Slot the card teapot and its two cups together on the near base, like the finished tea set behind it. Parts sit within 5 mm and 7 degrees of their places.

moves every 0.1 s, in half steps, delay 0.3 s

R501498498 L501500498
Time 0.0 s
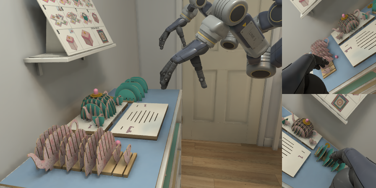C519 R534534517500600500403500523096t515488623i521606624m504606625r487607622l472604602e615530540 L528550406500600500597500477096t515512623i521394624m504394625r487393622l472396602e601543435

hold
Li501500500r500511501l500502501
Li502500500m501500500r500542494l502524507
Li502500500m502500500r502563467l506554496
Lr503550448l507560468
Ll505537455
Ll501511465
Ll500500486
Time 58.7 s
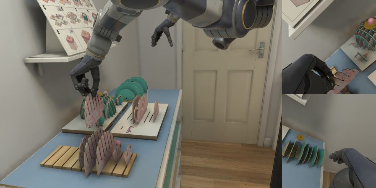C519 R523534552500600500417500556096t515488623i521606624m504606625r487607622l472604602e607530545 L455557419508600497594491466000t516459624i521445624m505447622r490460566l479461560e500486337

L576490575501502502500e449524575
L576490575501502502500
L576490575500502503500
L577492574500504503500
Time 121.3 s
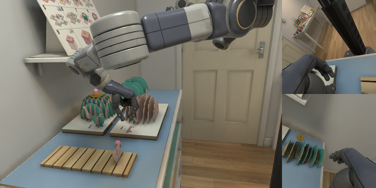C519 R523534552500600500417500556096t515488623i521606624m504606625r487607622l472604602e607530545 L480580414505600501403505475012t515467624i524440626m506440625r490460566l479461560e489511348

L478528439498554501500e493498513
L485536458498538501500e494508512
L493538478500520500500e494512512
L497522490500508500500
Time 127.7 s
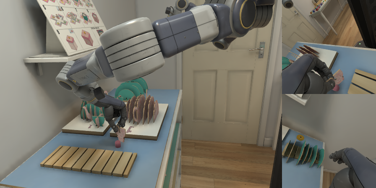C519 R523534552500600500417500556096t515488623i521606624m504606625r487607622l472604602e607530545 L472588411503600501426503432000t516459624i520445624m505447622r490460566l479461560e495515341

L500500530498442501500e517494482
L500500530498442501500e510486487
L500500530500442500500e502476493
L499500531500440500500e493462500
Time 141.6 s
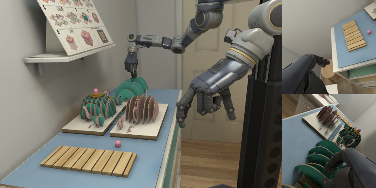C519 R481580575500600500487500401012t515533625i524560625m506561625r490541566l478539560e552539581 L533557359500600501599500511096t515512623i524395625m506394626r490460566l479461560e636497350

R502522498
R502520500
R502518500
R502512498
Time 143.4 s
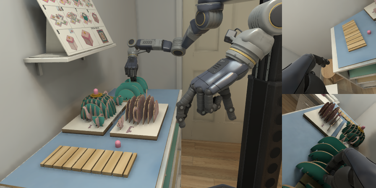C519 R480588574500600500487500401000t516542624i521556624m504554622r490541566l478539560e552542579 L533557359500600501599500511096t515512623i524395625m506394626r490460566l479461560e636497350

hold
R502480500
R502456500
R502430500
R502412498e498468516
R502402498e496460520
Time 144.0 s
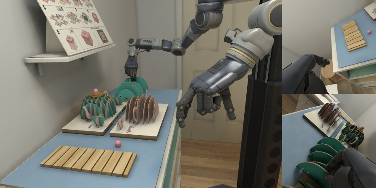C519 R480585574500600500487500401000t516542624i521556625m504554623r490541566l478539560e552541579 L532557359500600501599500511096t515512623i524395625m506394626r490460566l479461560e636497350

R504404501500500500500e493452521
R502422500e497448522
R502444500e500454518
R502470500
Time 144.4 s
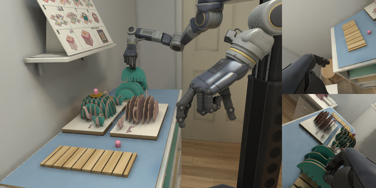C519 R480566574500600500487500401000t516542624i521556625m504554622r490541566l478539560e551535583 L533557359500600501599500511096t515512623i524395625m506394626r490460566l479461560e636497350

hold
hold
hold
hold
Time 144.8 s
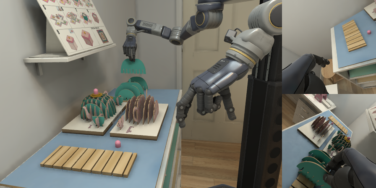C519 R480556574500600501487501401000t516542624i521556625m504554622r490541566l478539560e551526586 L533557359500600501599500511096t515512623i524395625m506394626r490460566l479461560e636497350

R507498479
R508498455
R509498443
R509496439e505518495
R511496431e503516495
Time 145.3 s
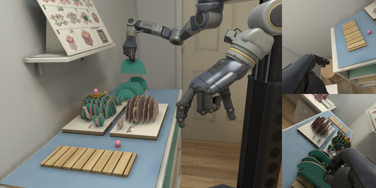C519 R481556572500600500487500401000t516542624i521556625m504554622r490541566l478539560e551527586 L533557359500600501599500511096t515512623i524395625m506394626r490460566l479461560e636497350

R511498423498498500500e500518492
R512498408e494520489
R513498396e489522485
R516496393498500500500e485522482
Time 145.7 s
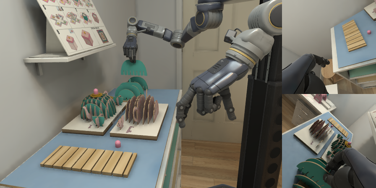C519 R482556559500600501487501401000t516542624i521556625m504554622r490541566l478539560e553531585 L533557359500600501599500511096t515512623i524395625m506394626r490460566l479461560e636497350

R516496393e480518481
R514498392498498500500e474514480
R514498392e468512477
R516496393e463508473
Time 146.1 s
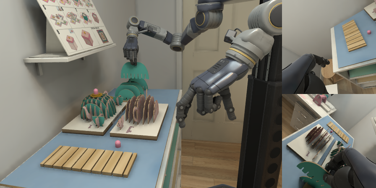C519 R485556537501600500488500401000t516542624i521556625m504554622r490541566l478539560e551536582 L533557359500600501599500511096t515512623i524395625m506394626r490460566l479461560e636497350

R516498393498500500500e461504473
R516498393e456502470
R513496394498498500500e451500464
R513496394e447496460
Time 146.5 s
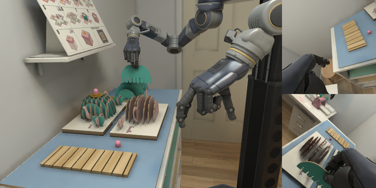C519 R487555513501600499489500401000t516542624i521556625m504554622r490541566l478539560e544538577 L533557359500600501599500511096t515512623i524395625m506394626r490460566l479461560e636497350

R515498395e448494456
R515498397498500502500e449494452
R513500405e454494451
R509512430498500500500e470502461
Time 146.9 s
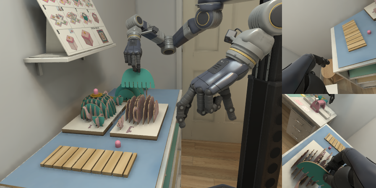C519 R490555489502600499490499401000t516542624i521556625m504554622r490541566l478539560e533537569 L533557359500600501599500511096t515512623i524395625m506394626r490460566l479461560e636497350

R507522459e489510475
R505518485e498510489
hold
R501498504
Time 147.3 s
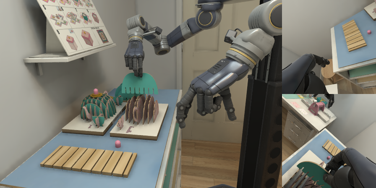C519 R492556468502600498490498401000t516542624i521556625m504554622r490541566l478539560e523536559 L533557359500600501599500511096t515512623i524395625m506394626r490460566l479461560e636497350

hold
hold
hold
hold
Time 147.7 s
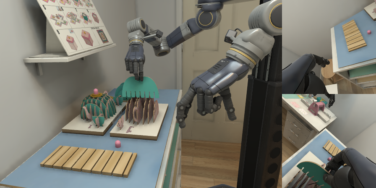C519 R493558466502600498490498401000t516542624i521556625m504554622r490541566l478539560e523537558 L533557359500600501599500511096t515512623i524395625m506394626r490460566l479461560e636497350

R501500504
hold
hold
hold
R502504500498498500500
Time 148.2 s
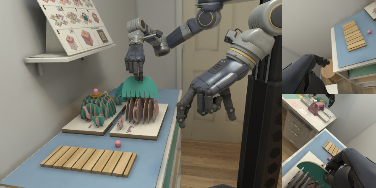C519 R493558466502600497490498401000t516542624i521556625m504554622r490541566l478539560e523537558 L533557359500600501599500511096t515512623i524395625m506394626r490460566l479461560e636497350

R502512500
R503518503
R503522503
R502530502
R502538502
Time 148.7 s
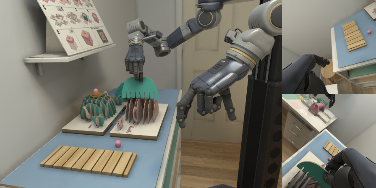C519 R493560466502600497491497400000t516542624i521556625m504554622r490541566l478539560e524539558 L533557359500600501599500511096t515512623i524395625m506394626r490460566l479461560e636497350

R502544502
R502544500
R502542502e514514501
R503538503
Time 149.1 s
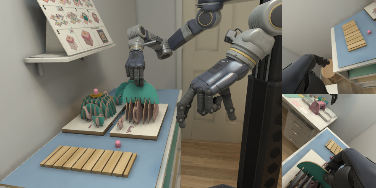C519 R493566466502600497491497400000t516542624i521556625m504554622r490541566l478539560e526542558 L533557359500600501599500511096t515512623i524395625m506394626r490460566l479461560e636497350

R502530502
R502520502
R502510500
R502502500
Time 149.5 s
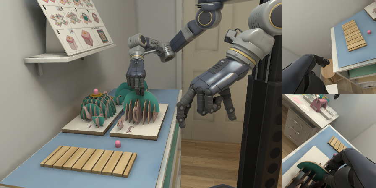C519 R493576466502600497491497400000t516542624i521556625m504554622r490541566l478539560e530546558 L533557359500600501599500511096t515512623i524395625m506394626r490460566l479461560e636497350

Rt501511496m500495498
Rm500494497
hold
Rm501494497
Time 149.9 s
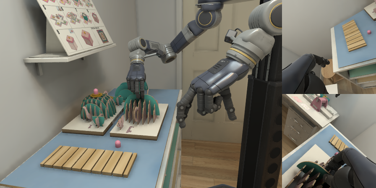C519 R493579466502600497491497400000t516542624i521556625m504554622r490541566l478539560e531548557 L533557359500600501599500511096t515512623i524395625m506394626r490460566l479461560e636497350

hold
Rt499494500i500503500m500503500
Rt499495500i499503500
Rt499495500i499503500m499503500
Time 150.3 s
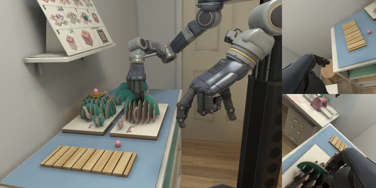C519 R493578466502600497491497400000t516542624i521556625m504554622r490541566l478539560e531548557 L533557359500600501599500511096t515512623i524395625m506394626r490460566l479461560e636497350

Rt499492501i500503500m499503500
Rt500489502i501503500m500502500
Rt500490502m500501500
Rt501494502i500501500m500499500
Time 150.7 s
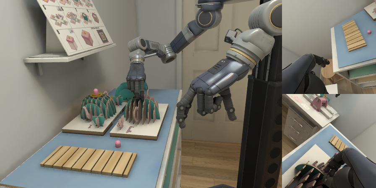C519 R493579466502600497491497400004t515538623i520559625m503557622r490541566l478539560e531548557 L533557359500600501599500511096t515512623i524395625m506394626r490460566l479461560e636497350

Rt502500502
Rt501504501i500499500
Rt500509499
Rt499508498
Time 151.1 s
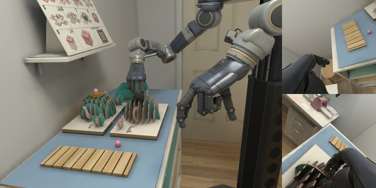C519 R493579466502600497491497400015t515529625i521562624m503558622r490541566l478539560e531548557 L533557359500600501599500511096t515512623i524395625m506394626r490460566l479461560e636497350

Rt498503498m500500501
Rt498499499i500499500m501500501
R501492506t500495500i502500501m503503503
R498476520
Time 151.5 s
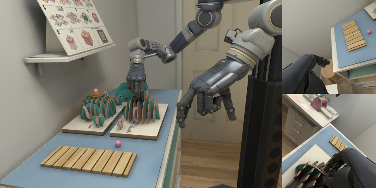C519 R493579466502600497491497400006t516538625i521561625m503557622r490541566l478539560e531548557 L533557359500600501599500511096t515512623i524395625m506394626r490460566l479461560e636497350

R491470541502500502500
R482482574501500504500i501500500
R474498599501502504500e539496546
R472506608503502505500e543496544
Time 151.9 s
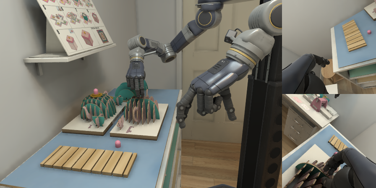C519 R492576469502600497491497400011t515534624i523561625m506560625r490541566l478539560e531547558 L533557359500600501599500511096t515512623i524395625m506394626r490460566l479461560e636497350

R472510608503502507500e543496538
R470510606503502507500
R470510606503502505500
R470510606503502505500
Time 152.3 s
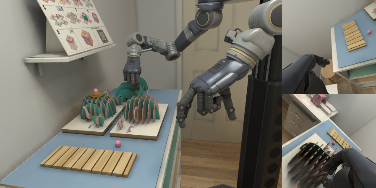C519 R486575490498600498490498401012t515533624i524561625m506560626r490541566l478539560e539546567 L533557359500600501599500511096t515512623i524395625m506394626r490460566l479461560e636497350

R472510607503500507500e525488524
R473508605503500507500e520484523
R475508595503502505500e513486517
R481506578503502505500
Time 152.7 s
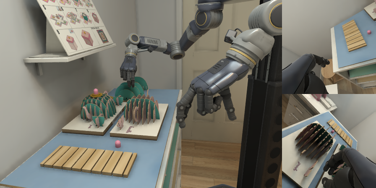C519 R479578513493600500488499401012t515533624i524561625m506560626r490541566l478539560e547546573 L533557359500600501599500511096t515512623i524395625m506394626r490460566l479461560e636497350

R485506560
R487504548503502503500
R492502537
R498500520
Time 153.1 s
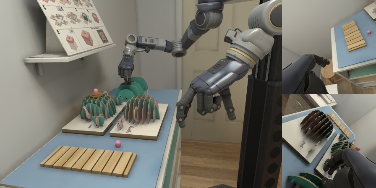C519 R474580533489599501488500401012t515533624i524561625m506560626r490541566l478539560e551543577 L533557359500600501599500511096t515512623i524395625m506394626r490460566l479461560e636497350

hold
hold
hold
hold
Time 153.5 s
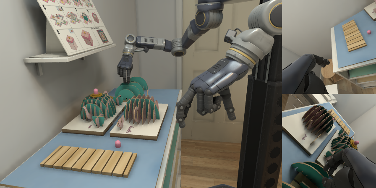C519 R472580539489599503487501401012t515533624i524561625m506560626r490541566l478539560e551542578 L533557359500600501599500511096t515512623i524395625m506394626r490460566l479461560e636497350

hold
R502500498
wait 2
R502510498500500502500
R504522499
R504526501
R502524500
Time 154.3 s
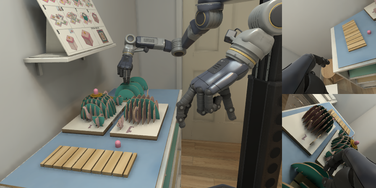C519 R472580539488599503487501401012t515533624i524561625m506560626r490541566l478539560e551542578 L533557359500600501599500511096t515512623i524395625m506394626r490460566l479461560e636497350

R502522500
R502518500e500500500
R502510500
hold
